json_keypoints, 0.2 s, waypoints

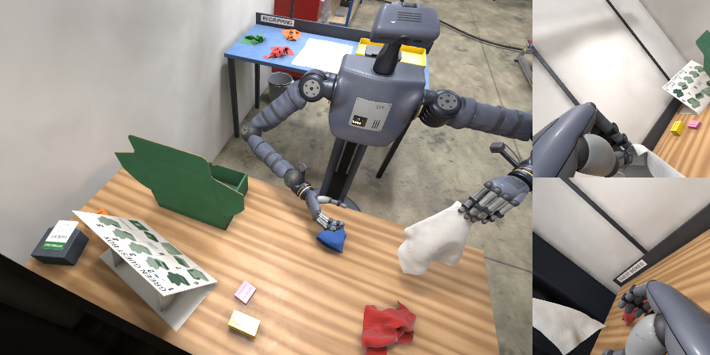R 459 -16 198, 1 100 -4, 100 -1 0, 60, tips 15 9 124, 21 85 125, 4 84 125, -12 85 122, -27 86 109. L 491 256 402, 43 -44 -79, -55 56 -62, 0, tips 14 -36 125, 21 -50 126, 2 -50 127, -13 -47 122, -28 -49 109. Base. Camera 1003 -134 962, -62 -18 -76, -30 95 2
{"right": {"points": [457.2, -136.1, 202.8, 418.4, -15.7, 198.3, 498.7, -16.6, 198.5], "thumb": [15.0, 9.2, 124.4], "index": [20.6, 84.6, 125.1], "middle": [3.7, 84.2, 125.4], "ring": [-12.5, 84.7, 121.6], "little": [-27.4, 86.3, 109.3]}, "left": {"points": [439.0, 309.2, 496.8, 485.2, 261.7, 396.2, 496.2, 250.4, 408.6], "thumb": [13.9, -36.1, 125.4], "index": [20.7, -50.4, 125.7], "middle": [2.1, -49.6, 126.5], "ring": [-12.6, -47.3, 121.9], "little": [-27.8, -49.1, 109.4]}, "base": [0.0, 0.0, 0.000]}

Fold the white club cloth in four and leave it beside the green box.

{"right": {"points": [457.2, -136.1, 202.8, 418.5, -15.7, 198.3, 498.6, -16.6, 198.5], "thumb": [15.4, 8.8, 124.1], "index": [20.6, 84.6, 125.0], "middle": [3.7, 84.3, 125.3], "ring": [-12.4, 84.4, 121.5], "little": [-27.3, 86.5, 109.3]}, "left": {"points": [438.6, 304.5, 498.1, 485.1, 259.5, 396.5, 496.7, 248.6, 408.6], "thumb": [20.0, -77.7, 103.7], "index": [18.9, -28.6, 114.7], "middle": [5.4, -36.4, 119.3], "little": [-27.8, -49.3, 109.4]}}
